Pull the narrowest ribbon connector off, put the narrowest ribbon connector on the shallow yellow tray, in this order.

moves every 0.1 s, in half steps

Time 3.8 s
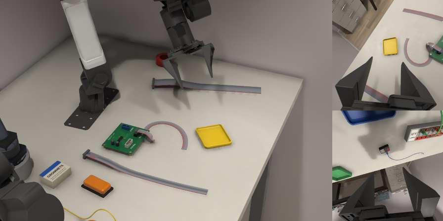C535 R465684385557582493530487594075 L522683537538577449410544500075

L500500500500500500492
L493502495506506497500
L484504484515516492488
L468502472530530482500
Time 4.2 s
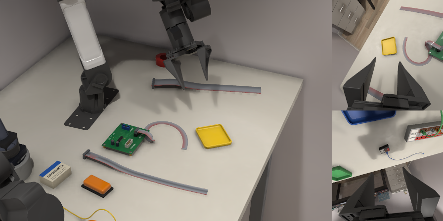C535 R465684385557582493530487594075 L520683535537579451412547509059

L452502460543546474492
L444502455552556467500
L440508456556558466492
L436514458554560465500
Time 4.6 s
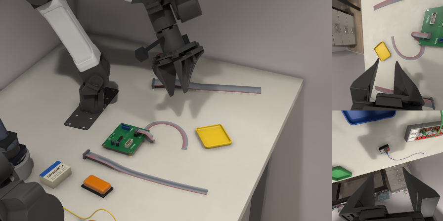C535 R465684385557582493530487594075 L509683526540585466437553557043

L432516463552562465492
L435512468552564463500
L438506472552566463500
L441508478550566463500
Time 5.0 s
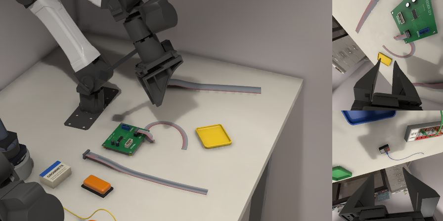C535 R465684385557582493530487594075 L497685518549584476482537591035

L439514482547566461500
L442526492544564464500
L446540501540562468500
L459544508531550476500
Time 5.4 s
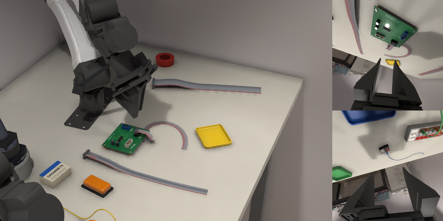C535 R465684385557582493530487594075 L486691516557578476528509596035

L477536509520534483500
L491522507511520490500
L497512504505512495500
L498506502
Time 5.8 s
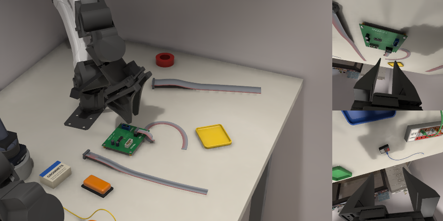C535 R465684385557582493530487594075 L483695518558577474540501592035

hold
hold
L502502500
L506506497500502498500
L509510495499502496500
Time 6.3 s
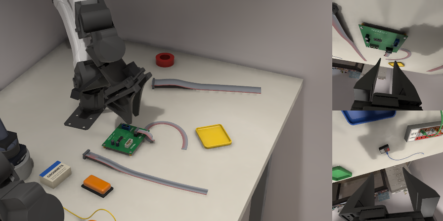C535 R465684385557582493530487594075 L484695518559577474541500591035

L513516492497504494500
L515522492495504493500
L511526494
L508522497500502498500
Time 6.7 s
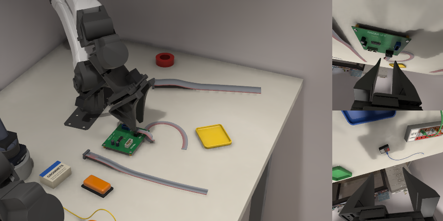C535 R465684385557582493530487594075 L486699516561574472542500591035

L503512496500502500500
hold
hold
hold
L500508500503500508500
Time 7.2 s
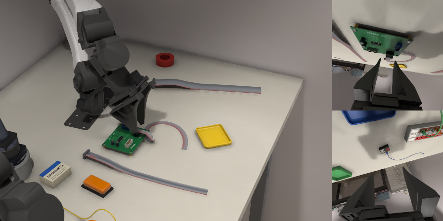C535 R465684385557582493530487594075 L487700516561574471543500590035

L502512502506500515500
L502510500506500517500
L504506497504500514500
L502504498503500508500
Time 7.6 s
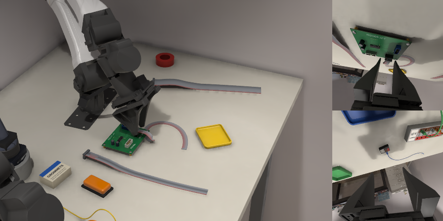C535 R465684385557582493530487594075 L487703516553581474543501591035

L502504498503500506500
L502502498
hold
hold
L501496496500500498493
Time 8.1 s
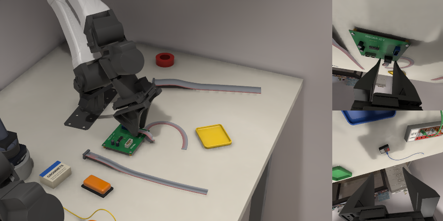C535 R465684385557582493530487594075 L487704517551582476542500591035

hold
hold
L502496498498500500500
hold
L501496496
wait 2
L502490498
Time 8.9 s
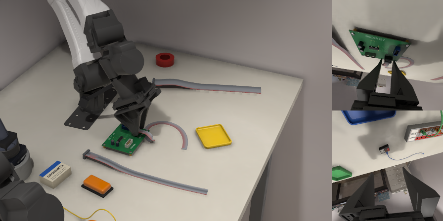C535 R465684385557582493530487594075 L487704517551582476542500591028

L502486498498500500496
L502486498
hold
L500496500
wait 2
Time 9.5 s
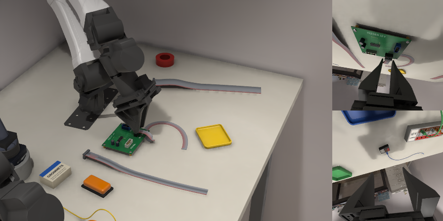C535 R465684385557582493530487594075 L487702516551582475542501591024

hold
hold
L500498500500500500486
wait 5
L500490500
L498484500
L498476500
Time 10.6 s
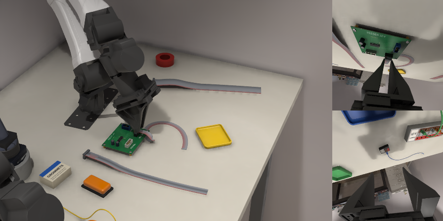C535 R465684385557582493530487594075 L487702516552582476542501591016

L498466500
L496456501
L496452503
L497464504
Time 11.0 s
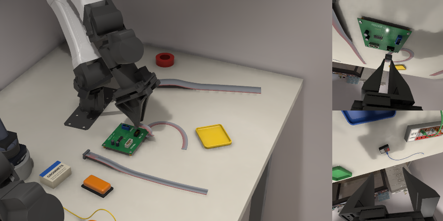C535 R465684385557582493530487594075 L487696516552582475542501591016

L495478509
L497484504
hold
hold
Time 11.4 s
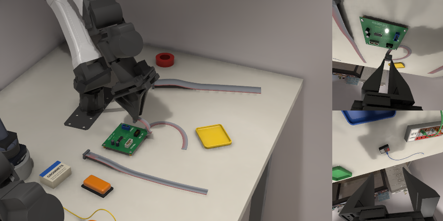C535 R465684385557582493530487594075 L487693517551583476542500591016

hold
L526486495498494498500
L552480493498486498500
L580478491498466498500
L592482494498450500500
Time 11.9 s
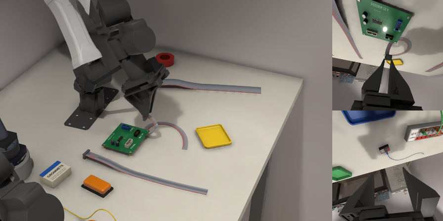C535 R465684385557582493530487594075 L493691517553582480535500594016

L596486495496440499500
L587490499496438499500
L579492500498438498500
L575494500498436498500
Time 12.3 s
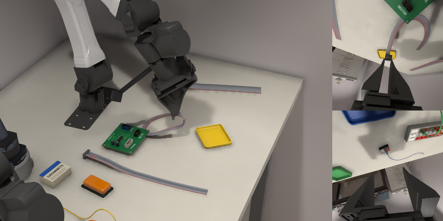C535 R465684385557582493530487594075 L512689517556583503491502600016

L566500499498436498500
L559504500498436500500
L553510503500438500500
L551512503500438500500
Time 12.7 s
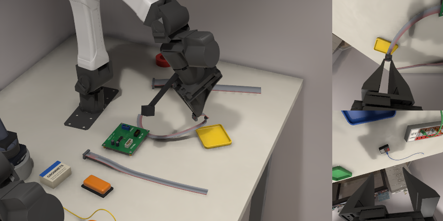C535 R465684385557582493530487594075 L524690516550583525451504587016

L549520506500436500500
L549526506500440500500
L541538505500456502500
L533546504500476502500
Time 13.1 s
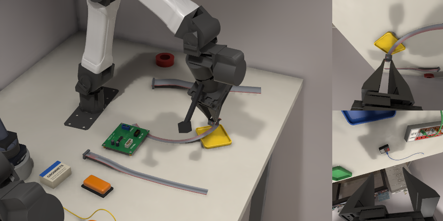C535 R465684385557582493530487594075 L533695517537583541422504562016

L517540504502490500500
L508526501
L503514504
hold
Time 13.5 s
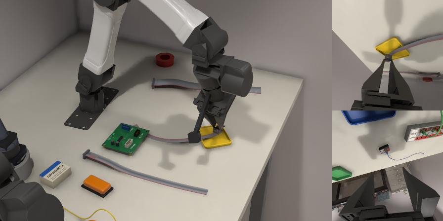C535 R465684385557582493530487595075 L535700517535583543419504559016

L500508502500498502500
hold
hold
hold
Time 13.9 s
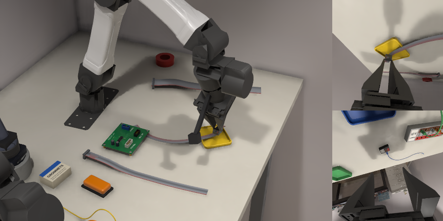C535 R465684385557582493530487594075 L535701517534583543419503558016

L506512499
L508524499
L508526499
L504522499
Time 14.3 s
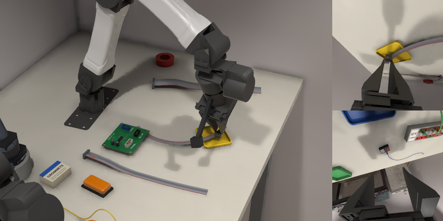C535 R465684385557582493530487594075 L536704517535583543419504558016

hold
hold
hold
L496506503502500502510
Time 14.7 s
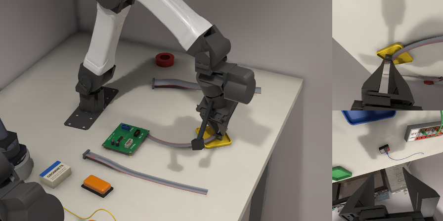C535 R465684385557582493530487594075 L537704516535583543419504558016

L496504503
hold
L499502504
L499494504
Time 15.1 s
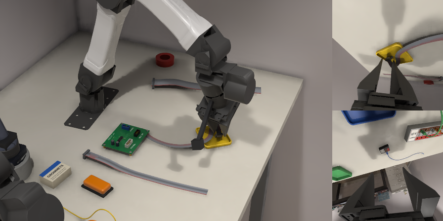C535 R465684385557582493530487594075 L536704517535583543419504558026

L496480501500500502509
L495454495
L495430491500500498506
L489418481
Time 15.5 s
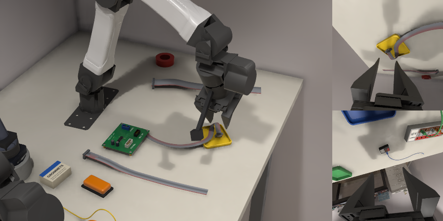C535 R465684385557582493530487594075 L535696516534583544419502558041

L482420474498500498507
L483438476
L488458483
L492474489
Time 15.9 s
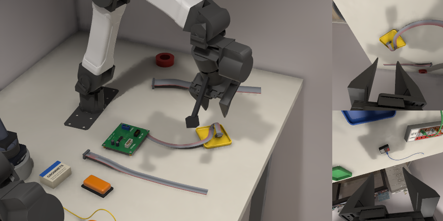C535 R465684385557582493530487594075 L532686512534584544419502558048

hold
hold
hold
L500496498500500498500
hold
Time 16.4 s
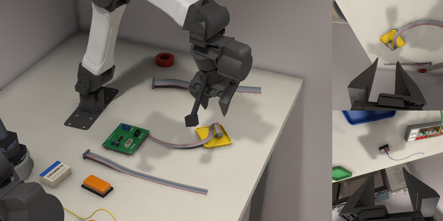C535 R465684385557582493530487594075 L532685511534583543419503558048

L500496500
hold
hold
hold
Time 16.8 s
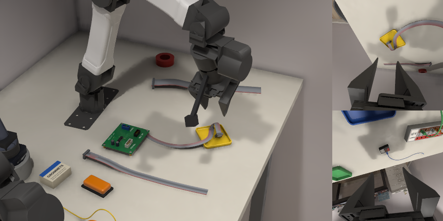C535 R465684385557582493530487594075 L532685511534583543419503558048

hold
hold
hold
hold
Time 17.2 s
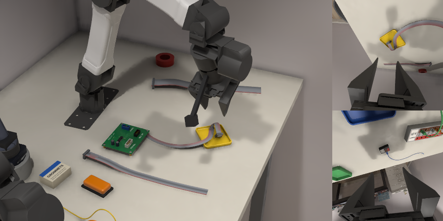C535 R465684385557582493530487594075 L532685511534583543419503558048

done
